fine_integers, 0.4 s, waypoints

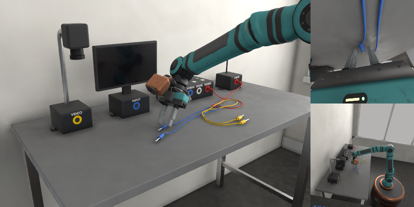R 680 112 823, -20 55 -81, -94 -35 0, 31. Camera -95 719 1235, 77 -56 -32, -59 -81 -1
68049,11224,82268,-22069,15377,7174,3146

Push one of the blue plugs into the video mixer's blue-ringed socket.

68027,11229,81565,-22067,15390,7159,3146
